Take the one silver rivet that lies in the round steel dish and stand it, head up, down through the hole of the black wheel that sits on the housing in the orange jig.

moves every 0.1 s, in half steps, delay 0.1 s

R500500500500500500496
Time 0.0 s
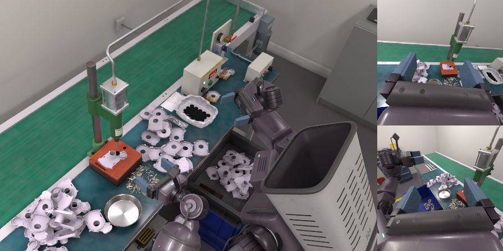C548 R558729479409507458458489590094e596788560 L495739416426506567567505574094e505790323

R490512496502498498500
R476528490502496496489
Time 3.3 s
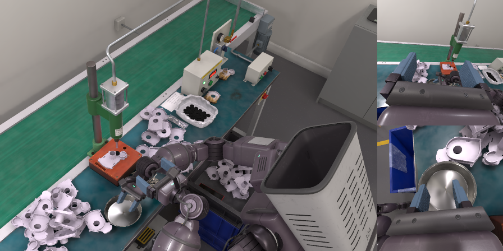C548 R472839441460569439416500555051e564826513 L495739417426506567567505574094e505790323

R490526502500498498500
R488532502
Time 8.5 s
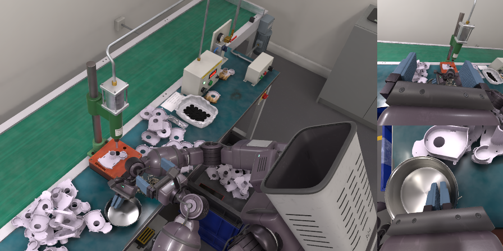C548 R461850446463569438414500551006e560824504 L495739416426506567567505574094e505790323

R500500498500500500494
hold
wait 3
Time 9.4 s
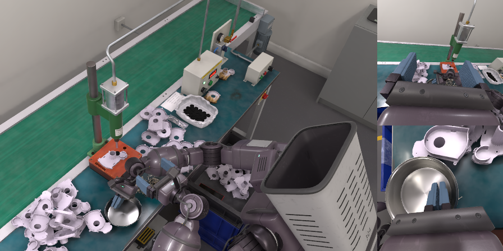C548 R461850446463569438414500551004e560824504 L495739416426506567567505574094e505790323

R506458506510490504500
R518440520524476510500
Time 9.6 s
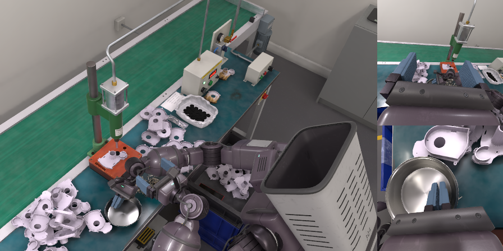C548 R461849446464570438413499550004e560823504 L495739417426506567567505574094e505790323

R533438536536464513500
R541448547542458515500
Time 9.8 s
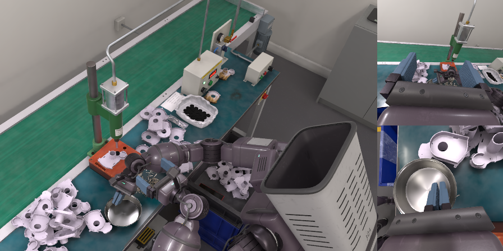C548 R463843448466573441410492543004e560819507 L495739416426506567567505574094e505790323

R543460553542456515500
R543468557544456515500
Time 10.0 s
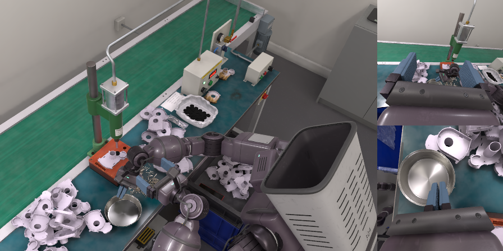C548 R468836454470581450405479522004e560812515 L495739416426506567567505574094e505791323

R539472559544456515500
R533474562544456515500
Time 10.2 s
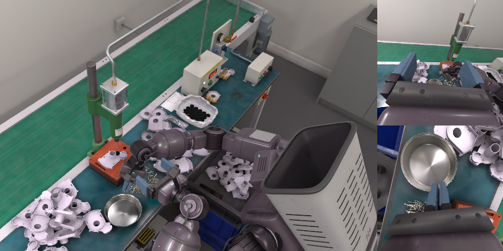C548 R472832461472587459404471503004e562808520 L495739417426506567567505574094e505791323

R529476562544456515500
R523478564544456515500
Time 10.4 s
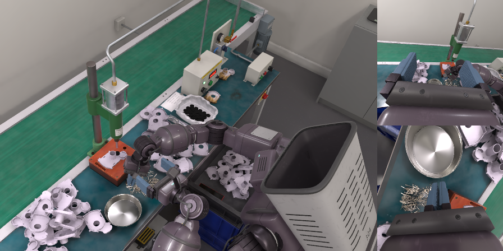C548 R475830465473590466406467487004e563806523 L495739416426506567567505574094e505790323

R515480566544456517500
R507484570544456515500
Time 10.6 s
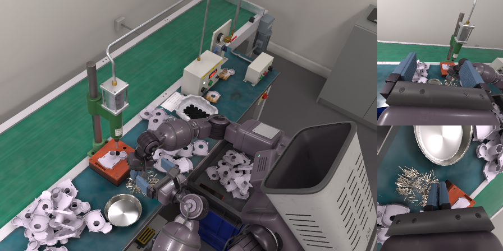C548 R478828472472593477412466467004e564802527 L495739417426506567567505574094e505790323

R501488572542456515500
R491492574542458517500
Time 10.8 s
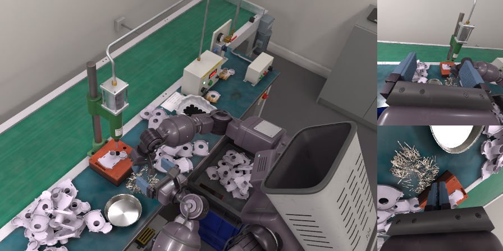C548 R479826480469594488421467448004e566798531 L495739417426506567567505574094e505790323

R483496576542458517500
R473502574544456517500
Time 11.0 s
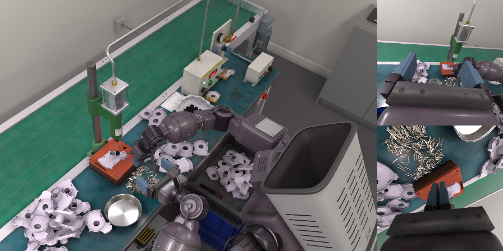C548 R478825488465593497433472431004e568795534 L495739417426506567567505574094e505790323

R467510570544458517500
R457522561538462515500
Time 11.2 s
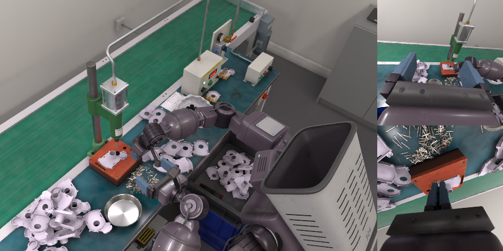C548 R474825498457590508450483415004e570793537 L495739416426506567567505574094e505790323

R449530549532468512500
R454530531522478508500
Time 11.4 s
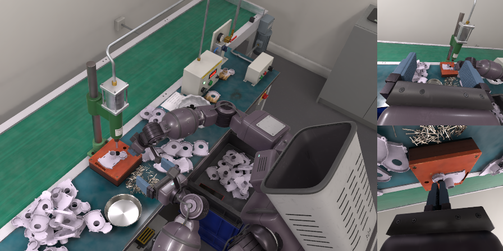C548 R471827502452587512460491409004e570793537 L495739417426506567567505574094e505790323

R468524512512488506500
R486512504
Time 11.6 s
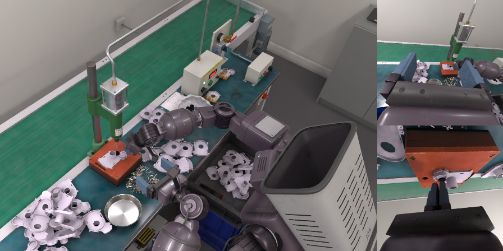C548 R466830506449584516469498405004e569794535 L495739417426506567567505574094e505790323

R496504500
R500500500500500500500
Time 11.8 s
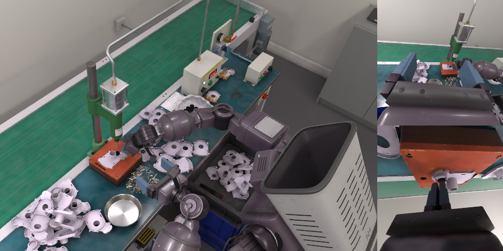C548 R464832507447583516470500404004e568795534 L495739417426506567567505574094e505790323

hold
R498502498
R492504498
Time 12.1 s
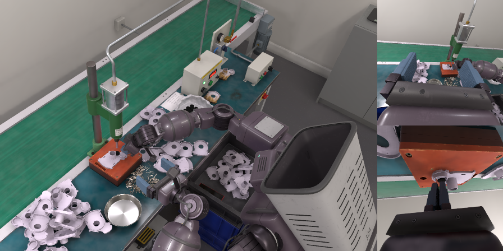C548 R464832507447583516471500404004e568795534 L495739416426506567567505574094e505790323

R484506498
R480510500
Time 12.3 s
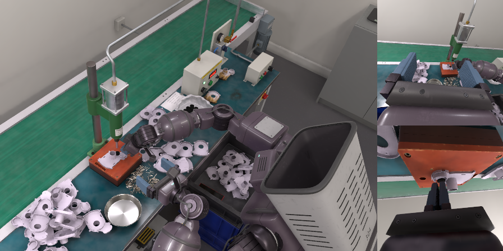C548 R463832507447583516470500404004e568795534 L495739416426506567567505574094e505790323

R482512504
R486512504
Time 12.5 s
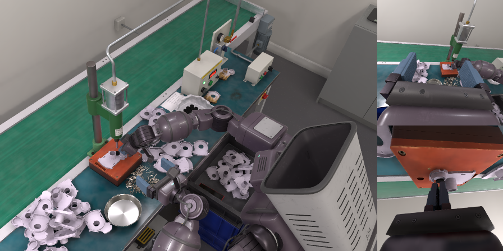C548 R461833507447583516470500404004e567795532 L495739416426506567567505574094e505790323

R490510504
R494506502
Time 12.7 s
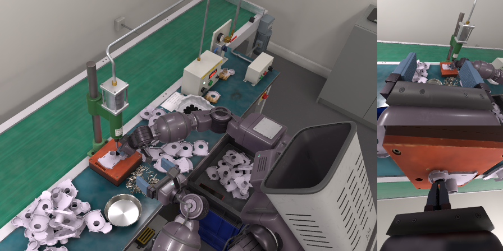C548 R459834507447583516471500404004e566796530 L495739417426506567567505574094e505790323

R498504500
hold
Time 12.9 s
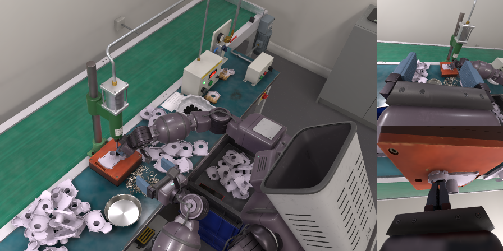C548 R459835507447583516470500404004e565796530 L495739416426506567567505574094e505790323

hold
hold
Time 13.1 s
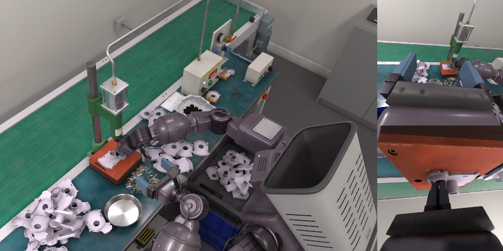C548 R459835507447583516471500404004e565797530 L495739416426506567567505574094e505790323

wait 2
R498502502
R496502502
R496504502500502500500
